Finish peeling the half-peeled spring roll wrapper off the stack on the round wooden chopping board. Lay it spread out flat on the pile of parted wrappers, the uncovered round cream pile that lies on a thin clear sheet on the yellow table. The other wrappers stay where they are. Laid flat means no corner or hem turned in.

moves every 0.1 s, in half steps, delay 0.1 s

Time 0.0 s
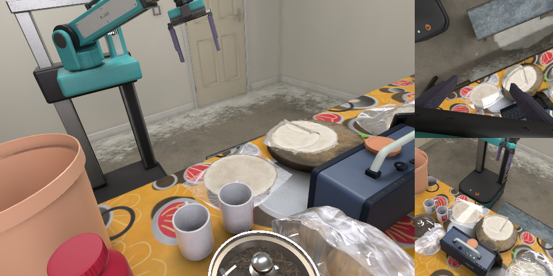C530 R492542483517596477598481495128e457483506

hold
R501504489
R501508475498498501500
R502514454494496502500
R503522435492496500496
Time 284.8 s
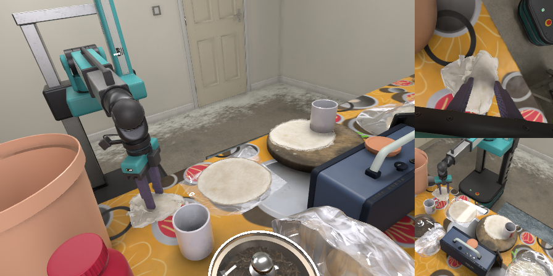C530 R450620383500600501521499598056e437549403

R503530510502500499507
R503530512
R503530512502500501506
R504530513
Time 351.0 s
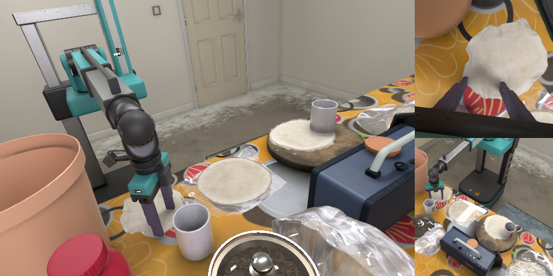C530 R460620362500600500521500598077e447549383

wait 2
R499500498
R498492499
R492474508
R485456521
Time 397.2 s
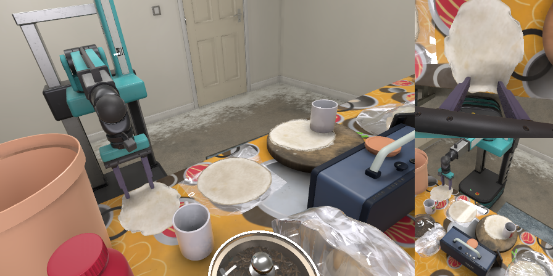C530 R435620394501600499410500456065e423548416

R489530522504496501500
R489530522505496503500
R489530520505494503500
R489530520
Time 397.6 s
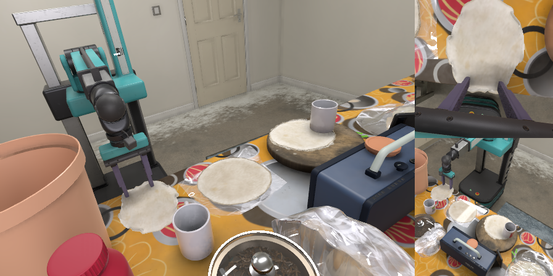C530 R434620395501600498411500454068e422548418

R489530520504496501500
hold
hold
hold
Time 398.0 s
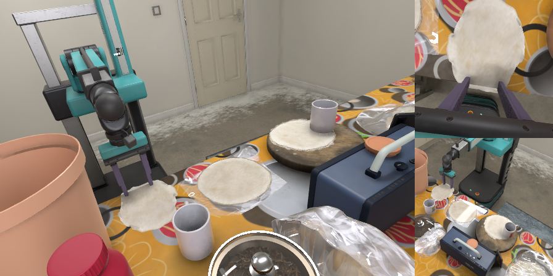C530 R434620397501600498413500451068e421548420

hold
R501502502
R501498504
R507484496
R511464489
R519452478502500501500
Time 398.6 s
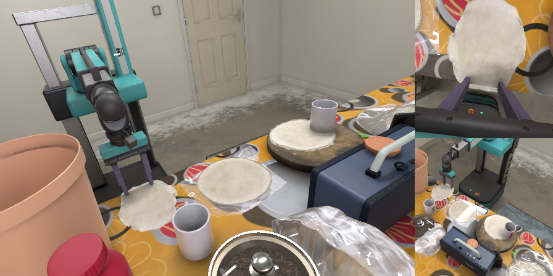C530 R434619397500600500413500451068e422547419

R522454475
R521460478502500501500
R516468483502500501500
R510484491
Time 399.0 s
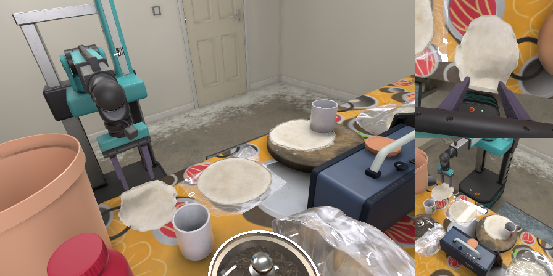C530 R438609392499600502413500451068e426539413

hold
hold
R500500500
hold
R495502504500502500483
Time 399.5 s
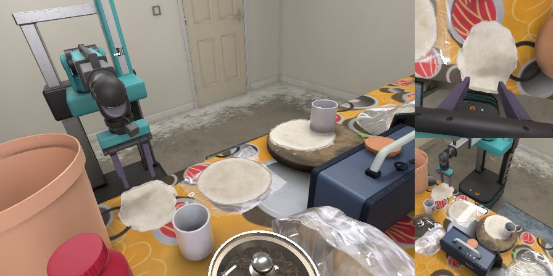C530 R439607391499600503413500451068e428537411

R482508509498504499500
R473514514496506499471
R469520517496506499500
R477524513498504499500
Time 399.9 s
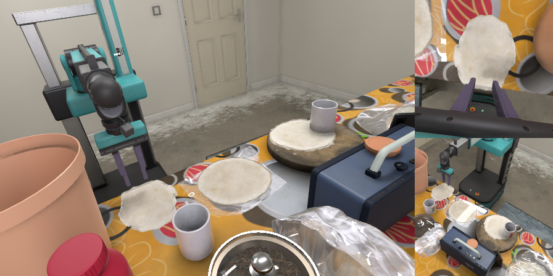C530 R436608393500600501412500453041e424538414

R488526508
R496528501500502500504
R502530499
R502528499500500500506
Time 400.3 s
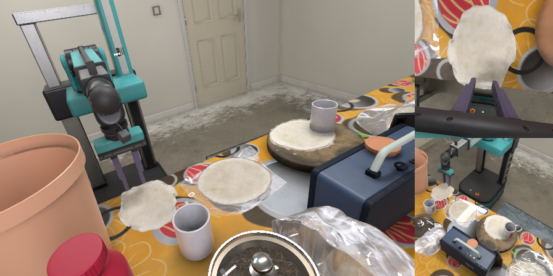C530 R433614395500600500410500455039e421543417

R500524500
R500516500
hold
hold
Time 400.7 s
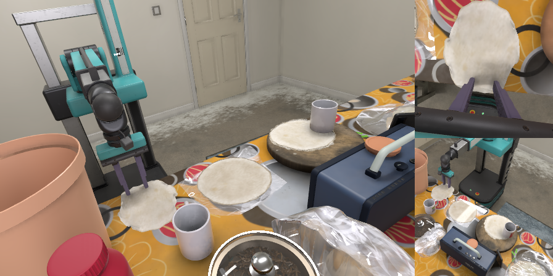C530 R433619395500600500411500455045e421547417

hold
R500502500
R500508500
R500514500
R500516500
R500518500
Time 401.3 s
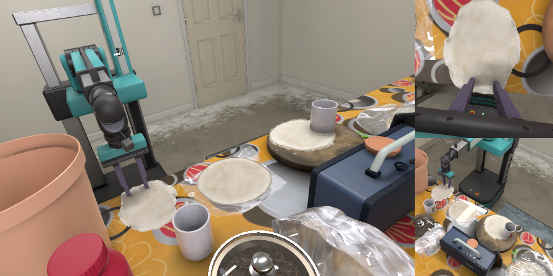C530 R433620395500600500411500455045e421548417

R500520500
R500522500
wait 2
R500524500
hold
R500524500501500502504
R498524501501498502500
R499524502500496500508
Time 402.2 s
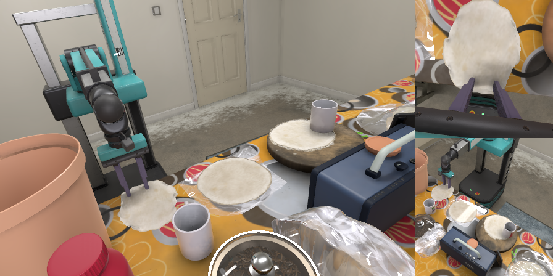C530 R433620395500600500411500455045e422548417

R497526503
R497526505501498502506
R495526505501496502500
R498528507502496501506
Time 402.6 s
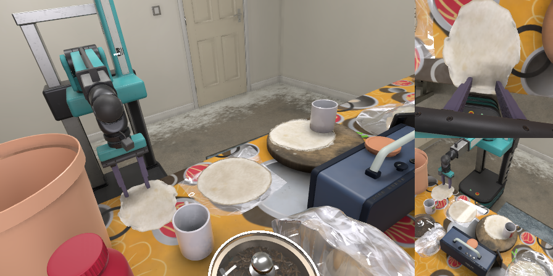C530 R433620395500600499411500454056e421548417

R496528507
R496528507502496501506
R496528509
hold
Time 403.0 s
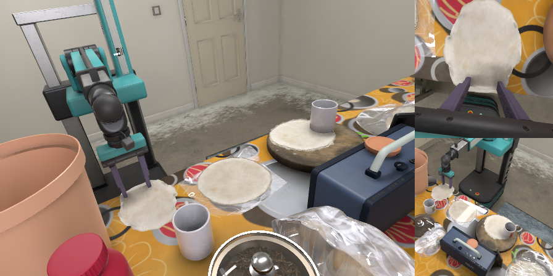C530 R433620395501600499412500452064e421548417

hold
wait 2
R500502500
R501498502
R507482496
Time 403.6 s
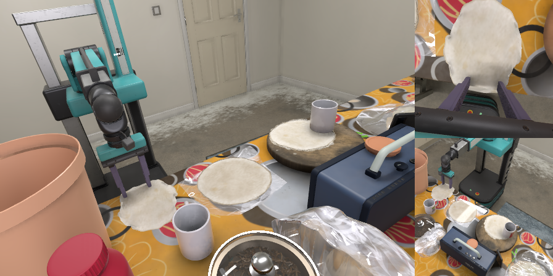C530 R433619395500600500413500452067e421548417

R512462492
R518450483
R519452480501500502500
R518460483
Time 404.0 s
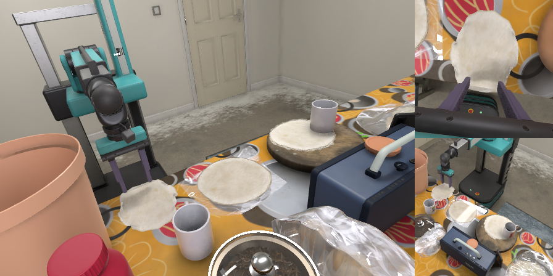C530 R436612393500600500413500451067e423543415

R515470487502500501500
R510484491
hold
hold
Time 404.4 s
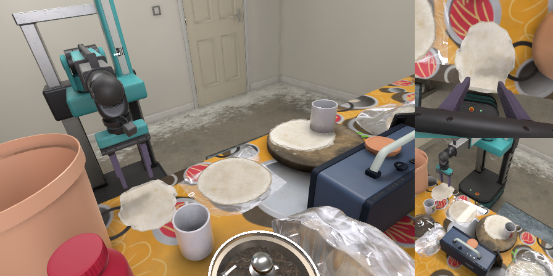C530 R438607390499600501413500451067e427537412

hold
R494506508498502499492
R489514513498504499486
R488520516499506498500
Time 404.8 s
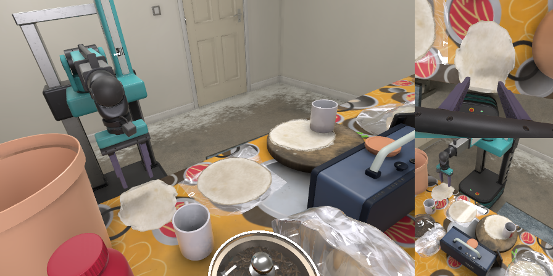C530 R437607391499600500412500452067e426537412

R491522511
R493526506500502500500
R497528503498502501505
R500528500
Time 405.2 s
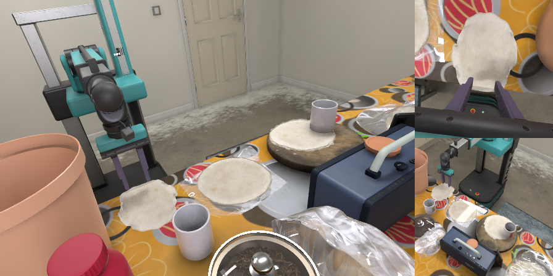C530 R436612393500600500411500454053e424541415

R502528499500500500506
R500526500
R500520500
R500510500
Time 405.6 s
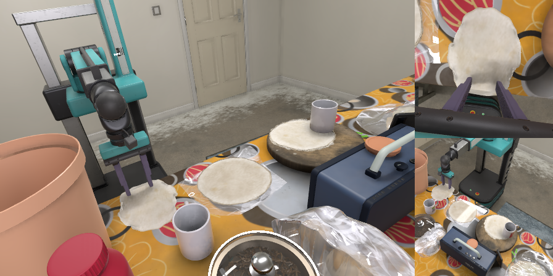C530 R436618394500600500411500455059e424546415

hold
hold
hold
R500504500
R500510500
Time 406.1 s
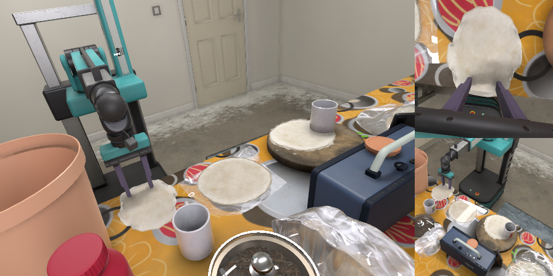C530 R436619394500600500411500455059e424547415

R500514500
R500514500
R499518498
R499522498
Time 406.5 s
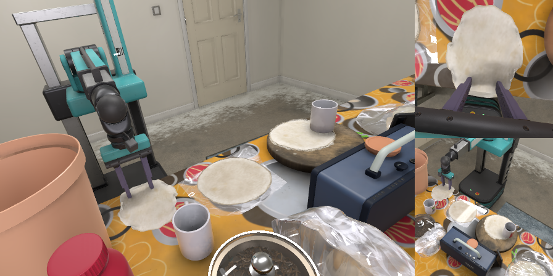C530 R436620394500600500411500455059e424548415

R499524498
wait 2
R499526498
hold
R498528501501500498503
R497528503
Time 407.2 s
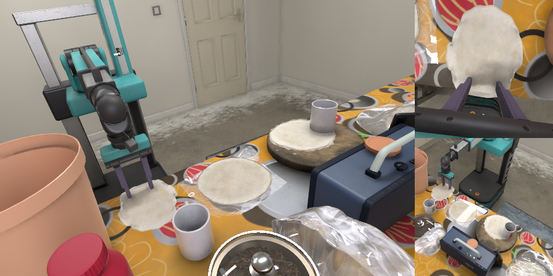C530 R436620394500600500411500455059e424548415

R496528507502498499505
R494530510502498499500
R493530512502498499504
R492530515
